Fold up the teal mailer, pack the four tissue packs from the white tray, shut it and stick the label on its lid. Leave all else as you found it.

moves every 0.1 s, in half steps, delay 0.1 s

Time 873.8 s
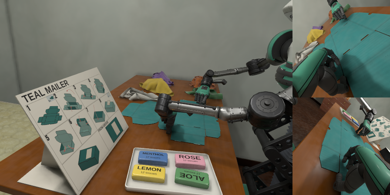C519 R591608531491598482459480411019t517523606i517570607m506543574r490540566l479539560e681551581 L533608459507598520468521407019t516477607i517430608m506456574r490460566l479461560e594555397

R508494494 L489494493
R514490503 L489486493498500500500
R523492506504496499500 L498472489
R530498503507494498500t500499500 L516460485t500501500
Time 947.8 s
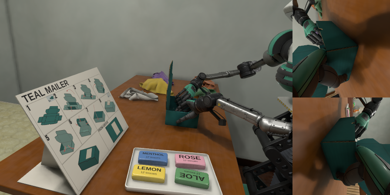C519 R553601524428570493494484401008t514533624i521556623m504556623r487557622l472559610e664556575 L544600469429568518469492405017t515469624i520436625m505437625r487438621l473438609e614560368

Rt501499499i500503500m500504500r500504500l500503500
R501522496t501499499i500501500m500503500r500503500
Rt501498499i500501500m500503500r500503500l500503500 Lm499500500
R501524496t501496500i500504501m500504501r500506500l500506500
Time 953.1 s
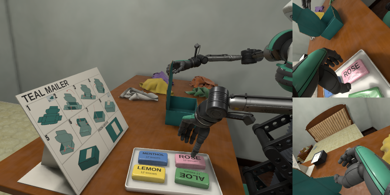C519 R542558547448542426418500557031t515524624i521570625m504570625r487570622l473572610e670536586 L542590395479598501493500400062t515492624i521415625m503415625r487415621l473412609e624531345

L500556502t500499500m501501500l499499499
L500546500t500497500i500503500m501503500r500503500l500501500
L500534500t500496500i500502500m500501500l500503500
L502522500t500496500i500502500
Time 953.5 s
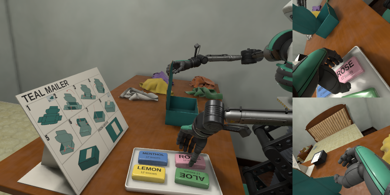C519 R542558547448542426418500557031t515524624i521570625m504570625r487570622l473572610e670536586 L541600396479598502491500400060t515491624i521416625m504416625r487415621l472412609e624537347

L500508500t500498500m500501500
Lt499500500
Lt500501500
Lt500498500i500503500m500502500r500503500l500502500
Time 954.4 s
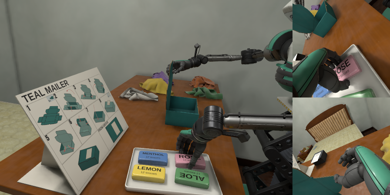C519 R542558547448542426418500557031t515524624i521570625m504570625r487570622l473572610e670536586 L541603396479598501491500400046t515484624i521423625m504422625r487423621l473420609e623538348

Lm500501500r500505500l500505500
Li500502500r500505500l500505500
Lt500497500l500504500
Li500502500m500501500
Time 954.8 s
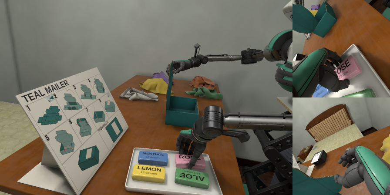C519 R542558547448542426418500557031t515524624i521570625m504570625r487570622l473572610e670536586 L541603396479598501491500400042t515483625i521425625m504425625r487428621l473426609e623538348

Lt500496500i500502500r500502500
Li500503500m500502500r500502500l500501500
Lt500496499r500503500l500502500
Li500503500m500502500
Ll500502500
Lr500502500
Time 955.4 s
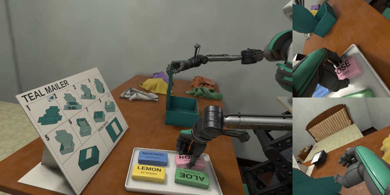C519 R542558547448542426418500557031t515524624i521570625m504570625r487570622l473572610e670536586 L541603396479598501491500400039t516481624i521427626m504426625r487431622l473430609e623538348

L502500499t500498500
hold
hold
L500498500
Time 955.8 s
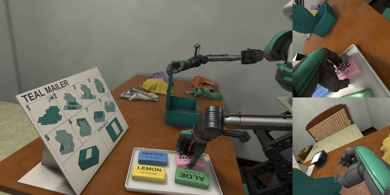C519 R542558547448542426418500557031t515524624i521570625m504570625r487570622l473572610e670536586 L541603396479598501491500400039t516481624i521428626m504427625r487432622l473431609e624538347

hold
L500482502
L500454502
L501430523500502500500
L504420559500504500500
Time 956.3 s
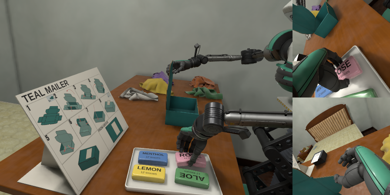C519 R542558547448542426418500557031t515524624i521570625m504570625r487570622l473572610e670536586 L541599396479598501491500400039t516481624i521428626m504427625r487432622l473431609e624536347

L504428594500506500500e473506516
R500500502 L505450616500508498500
L504468629500508498500
L505474633500506500500
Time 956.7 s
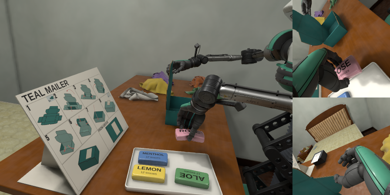C519 R542558547448542426418500557031t515524624i521570625m504570625r487570622l473572610e670535586 L542584413479598502487499401039t516481624i521428626m504427625r487432622l473431609e619537350

L507474633501506502500
L509476634502508500500
L511482632
L515490633
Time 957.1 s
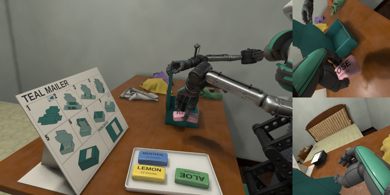C519 R542558547448542426418500557031t515524624i521570625m504570625r487570622l473572610e670536586 L543579441480598503482500402039t516481624i521428626m504427625r487432622l473431609e607546363

L519496632
L521498633e457514582
L523498633
L523498633
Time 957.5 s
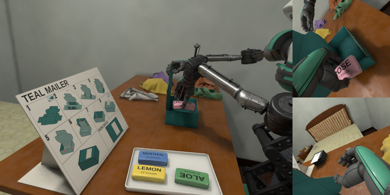C519 R542558547448542426418500557031t515524624i521570625m504570625r487570622l473572610e670536586 L546578469480598503482500402039t516481624i521428626m504427625r487432622l473431609e597551381

L521502626
L517506615
L516514596
L513524573
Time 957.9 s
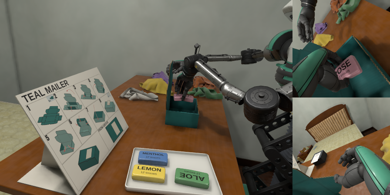C519 R542558548448542426418500557031t515524624i521570625m504570625r487570622l473572610e670536586 L551579496480598503482500402039t516481624i521428626m504427625r487432622l473431609e591552401

L508524545501500502500
L502514519
hold
hold
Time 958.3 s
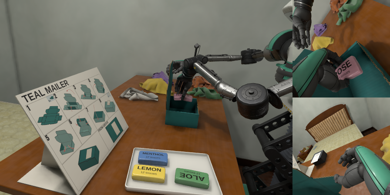C519 R542558548448542426418500557031t515524624i521570625m504570625r487570622l473572610e670536586 L552582507479598503482499402039t516481624i521428626m504427625r487432622l473431609e591553409

L500498498
hold
L500504498
L500532498
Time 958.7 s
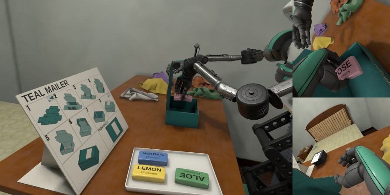C519 R542558548448542426418500557031t515524624i521570625m504570625r487570622l473572610e670536586 L552583507479598504482500402039t516481624i521428626m504427625r487432622l473431609e591553409

L502564499500502500500
L502580499
L502576499
L502558499
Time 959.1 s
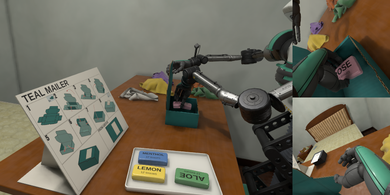C519 R542558547448542426418500557031t515524624i521570625m504570625r487570622l473572610e670536586 L552596507480598504481500402039t516481624i521428626m504427625r487432622l473431609e594557409

L502534500
L500514500t499499500i500500499r500499500l499498500
L502506500t499500500i500498500m500498500r500495500l499494500
L500502500t500506500i500492500m500492500r500488500l500489500
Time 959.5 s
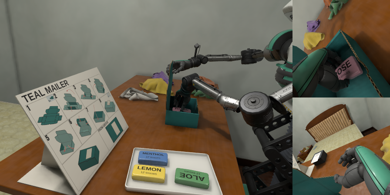C519 R542558547448542426418500557031t515524624i521570625m504570625r487570622l473572610e670536586 L553602507479598504481500402039t515482625i521427625m504427625r487431622l472430609e596560409

Lt500507500i500490500m500490500r501488500l500487500
Lt500507500r500491500
Lt500503500i500497500m500497500
hold
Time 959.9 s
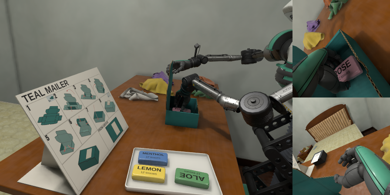C519 R542558548448542426418500557031t515524624i521570625m504570625r487570622l473572610e670536586 L553603507479598504481500402056t515489625i521417625m504417625r487418622l472416609e596560409

Lm500501500
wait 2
L500468500r500499500l500499500
L500434498t500501500i500499500m500499500
L499400494l500499500
L498390481m500498500r500498500l500499500e475458484
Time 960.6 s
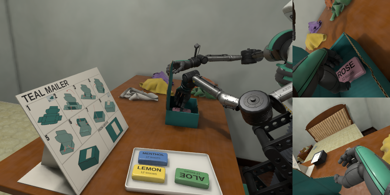C519 R542558547448542426418500557031t515524624i521570625m504570625r487570622l473572610e670536586 L553596507479598504481500402057t515489625i521417626m504418625r487417622l472415609e594558409

L491410442m500499500
L485446402t500501500i500499500m500499500l500499500
L481480376
L478498369t500501500i500499500m500499500r500499500l500499500
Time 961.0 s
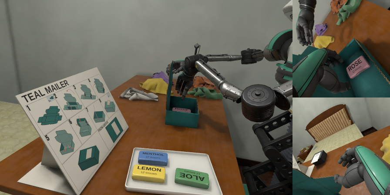C519 R542558548448542426418500557031t515524624i521570625m504570625r487570622l473572610e670535586 L551578496479598504481500402058t515490625i521416626m504416625r487415622l472413609e592552399

L479506367t500501500i500499500
L479506367499500498500t500501500i500499500m500499500
L474504370t500501500m500499500
L465502372
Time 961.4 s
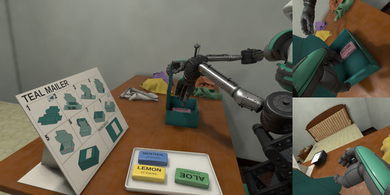C519 R542558547448542426418500557031t515524624i521570625m504570625r487570622l473572610e670535586 L547578468479598504481500402060t515491625i521415626m504415625r487415622l472412609e598551379

L450498377498496500500
L440492382498494500500
L433490385498494500500
L431490386500494500500
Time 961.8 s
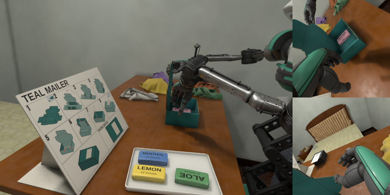C519 R542558547448542426418500557031t515524624i521570625m504570625r487570622l473572610e670535586 L537577442479598504483500401061t515491625i521415626m504415625r487414622l472412609e604547367

L429488388500494500500
L430490388498492500500
L432498391498492500500e480476507
L437512396498494501500e476478515
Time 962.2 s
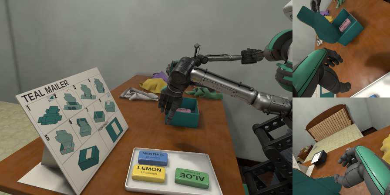C519 R542558547448542426418500557031t515524624i521570625m504570625r487570622l473572610e670535586 L523575418480598503487500401061t515491625i521415626m504415625r487414622l472412609e602542366

L451540416498494501500e481490518
L467562441498494501500
L480566462
L489552479500496502500
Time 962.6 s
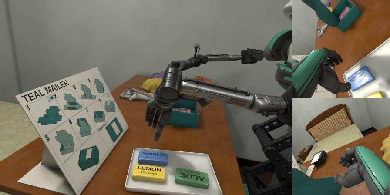C519 R542558547448542426418500557031t515524624i521570625m504570625r487570622l473572610e670535586 L512582400480598502492500400061t515491625i521415626m504415625r487414622l472412609e599540369

L496528491500498500500
L499510496
L500500500
hold
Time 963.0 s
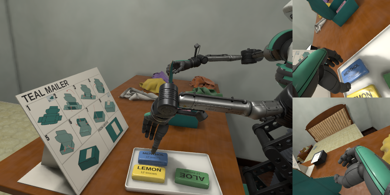C519 R542558547448542426418500557031t515524624i521570625m504570625r487570622l473572610e670536586 L511590397480598502493500400061t515491625i521415626m504415625r487414622l472412609e598541371

L500500502500500502500
L501506502501500513500
L501516504501502521500
L503528503500502516500
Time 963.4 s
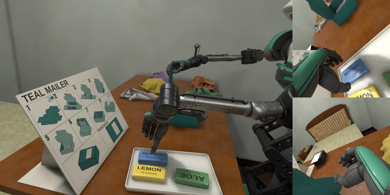C519 R542558548448542426418500557031t515524624i521570625m504570625r487570622l473572610e670535586 L511590398476597502493500400061t515491625i521415626m504415625r487414622l472412609e599542370

L502538500
L500542500t500497500i500501500m500501500
L500542500t500498500i500502500m500502500r500502500l500502500
L500534500t500498500i500501500m500501500r500503500l500503500
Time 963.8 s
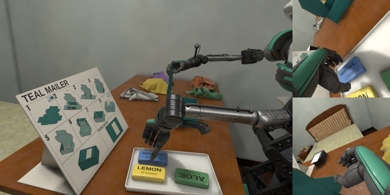C519 R542558547448542426418500557031t515524624i521570625m504570625r487570622l473572610e670535586 L511597398469595502492499400061t515491625i521415626m504415625r487414622l472412609e602546368

L500522500t500497500i500502500m500501500
L500508500t500499500i500501500
Lt500498500i500502500m500501500
Lt500500499m500502500
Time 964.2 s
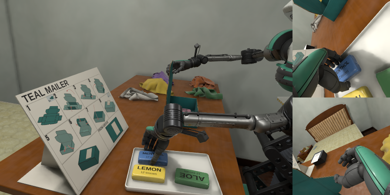C519 R542558547448542426418500557031t515524624i521570625m504570625r487570622l473572610e670535586 L511603398469595502492499400056t515488625i521417626m504416625r487417622l472415609e602548370

Lt500496500i500505500m500505500r500505500l500504500
Lt500496500i500505500m500505500
Lt500495500i500505500m500505500r500505500l500504500
Lt500496500i500505500m500505500r500505500l500504500
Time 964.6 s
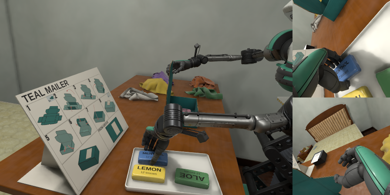C519 R542558547448542426418500557031t515524624i521570625m504570625r487570622l473572610e670535586 L511603398469595502492499400049t515485624i521421626m504420625r487421622l472419609e602548370

Lt500496500m500505500l500504500
Lt500499500i500501500m500501500r500505500l500505500
Lt500497500i500502500m500501500r500505500l500506500
Lt500496500
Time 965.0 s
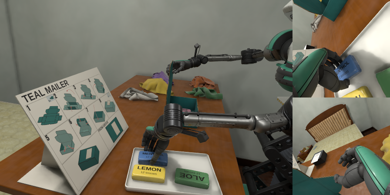C519 R542558547448542426418500557031t515524624i521570625m504570625r487570622l473572610e670535586 L511603398469595502492499400043t515483625i521425626m504425626r487426622l472424609e602548370

Li500503499
Li500503499m500502499r500503499l500502500
Lt500496499
Li500502500
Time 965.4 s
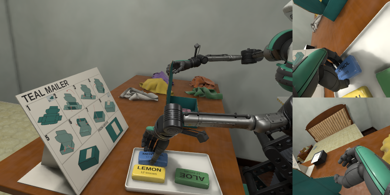C519 R542558547448542426418500557031t515524624i521570625m504570625r487570622l473572610e670536586 L511603398469595502492499400041t515482625i521426625m504425625r487430622l472428609e602548370

Lm500501500l500501500
hold
L502482500
L501452502
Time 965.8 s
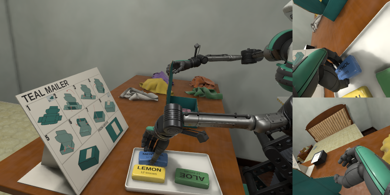C519 R542558547448542426418500557031t515524624i521570625m504570625r487570622l473572610e670535586 L511603398469595502492499400039t516481624i521427625m504426625r487431621l472430609e602548370

L514428520500502500500i500502500
L537420552500504500500e524482461
L558434582500506500500m500501500
L572456600500506500500
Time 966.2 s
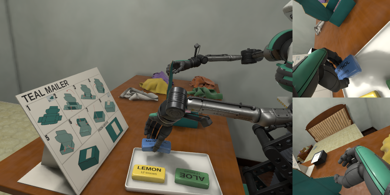C519 R542558547448542426418500557031t515524624i521570625m504570625r487570622l473572610e670536586 L514590403469595502491499400039t516480624i521427625m504426625r487431621l472430609e605545365

L578470610502506499500
L580476612502508499500l500501500
L577478614502508499500
L575478615502508500500t500498500
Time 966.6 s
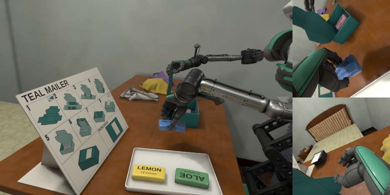C519 R542558547448542426418500557031t515524624i521570625m504570625r487570622l473572610e670536586 L529582425469595503486499401038t516480624i521427625m504427625r487431621l472430609e610545360

L568480619500506500500e482512524
L554486626t500499500r500501500
L538492631502502499500
L527496634
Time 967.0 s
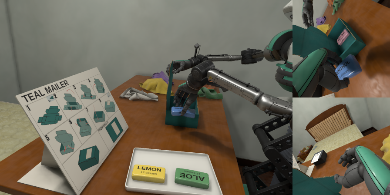C519 R542558547448542426418500557031t515524624i521570625m504570625r487570622l473572610e670536586 L543578450469595504483499402039t516481624i521427625m504427625r487431621l472431609e606548365

L520500630
L518504622i500501500
L514512602
L510524577
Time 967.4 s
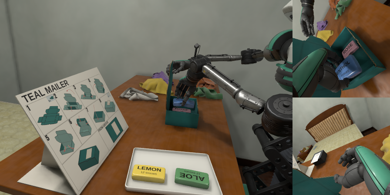C519 R542558548448542426418500557031t515524624i521570625m504570625r487570622l473572610e670536586 L548579478470595505482500402039t516481624i521427625m504427625r487432621l472431609e597553383

L507524547500500502500
L504514519
hold
hold
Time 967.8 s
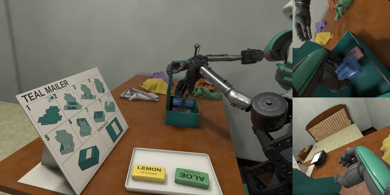C519 R542558548448542426418500557031t515524624i521570625m504570625r487570622l473572610e670536586 L549582489469595505482499402039t516481624i521427626m504427625r487432621l472431609e595556392

hold
hold
hold
hold
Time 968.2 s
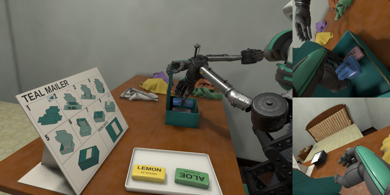C519 R542558547448542426418500557031t515524624i521570625m504570625r487570622l473572610e670536586 L549583489469595505482499402039t516481624i521427626m504427625r487432621l472431609e595556392

L500532498
L500564498
L502582499
L502576500500502500500
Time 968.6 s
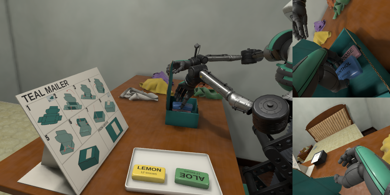C519 R542558548448542426418500557031t515524624i521570625m504570625r487570622l473572610e670536586 L549589489469595505482499402039t516481624i521427626m504427625r487432621l472431609e597558392

L500558500
L500534500
L502516500t499499500i501500500m500499500r500499500l500498500
L500506500t499500500i500498500m500498500r500495500l500494500
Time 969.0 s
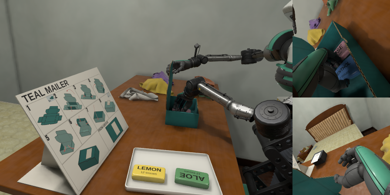C519 R542558548448542426418500557031t515524624i521570625m504570625r487570622l473572610e670536586 L549602489469595505481499402039t516481624i521427626m504427625r487432621l472431609e600562392

Lt500506500i500491500m500492500r501487500l500486500
Lt500507500i500491500m500491500r501487500l501489500
Lt500507500m500492500r500491500l500492499
Lt500503500m500497500
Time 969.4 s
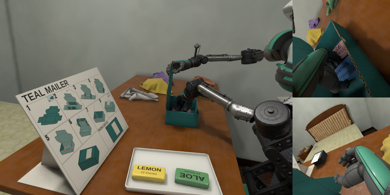C519 R542558547448542426418500557031t515524624i521570625m504570625r487570622l473572610e670536586 L549603489469595505481499402051t515486624i521420626m504420625r488420622l473419610e600562392

hold
Lm500501500l500499500
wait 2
L500468498l500499500
L500432498t500501500i500499500m500499500r500499500
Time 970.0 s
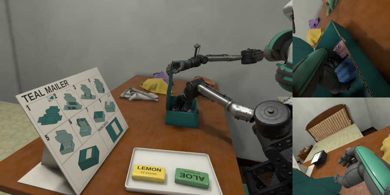C519 R542558547448542426418500557031t515524624i521570625m504570625r487570622l473572610e670536586 L549602489469595505481499402057t515489624i521418626m504417625r487417622l473415609e600562392

L499398494
L499390479t500502500i500498500m500498500r500498500l500499500
L492412438t500501500
L486450398t500502500m500498500r500498500e513468421
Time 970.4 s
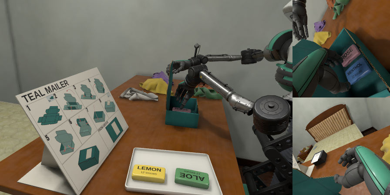C519 R542558548448542426418500557031t515524624i521570625m504570625r487570622l473572610e670536586 L549584487469595505481499402058t515490624i521416626m504416625r487416622l472414609e596556390

L484484373t500501500m500499500l500499500
L483500366t500501500i500499500
L486508365
L486508365499500496500
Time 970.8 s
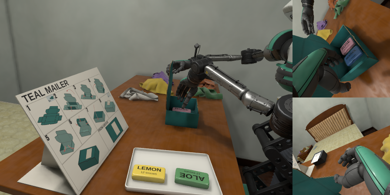C519 R542558547448542426418500557031t515524624i521570625m504570625r487570622l473572610e670536586 L546578463469595506481500402061t515491624i521415626m504415625r487414622l472412609e602551373

L488510365
L488510365499500494500
L490510364498502493500
L490510364498502493500
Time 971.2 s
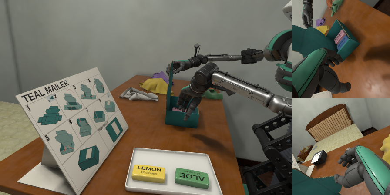C519 R542558547448542426418500557031t515524624i521570625m504570625r487570622l473572610e670536586 L544579435471596506481500402061t515491624i521415626m504415625r487414622l472412609e613543356

L490510366
L490510366497500495500
L489512368498502493500
L488516372e514470485
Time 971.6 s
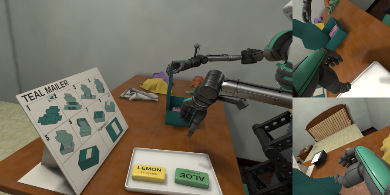C519 R542558547448542426418500557031t515524624i521570625m504570625r487570622l473572610e670536586 L542581407475597505480500402061t515492624i521415626m504415625r487414622l472412609e621534347

L489524384497500495500
L491528401497500495500
L493530426
L494526447499500498500
